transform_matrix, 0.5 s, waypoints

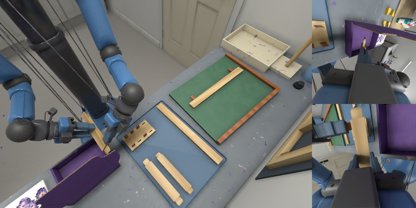R 406 -88 151, 26 68 -69, 1 -71 -70, 35. L 497 -50 172, 0 -70 -71, -1 -71 70, 2. Base. Camera 788 -16 776, -40 30 -86, 65 76 -4
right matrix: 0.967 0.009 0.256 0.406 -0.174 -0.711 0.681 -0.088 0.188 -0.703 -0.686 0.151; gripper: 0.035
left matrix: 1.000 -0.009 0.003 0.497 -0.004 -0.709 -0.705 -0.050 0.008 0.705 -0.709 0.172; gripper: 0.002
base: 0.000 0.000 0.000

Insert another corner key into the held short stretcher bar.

right matrix: 0.968 0.004 0.250 0.405 -0.175 -0.705 0.688 -0.086 0.179 -0.710 -0.682 0.153; gripper: 0.025
left matrix: 1.000 -0.009 0.002 0.497 -0.005 -0.707 -0.707 -0.046 0.008 0.707 -0.707 0.176; gripper: 0.000
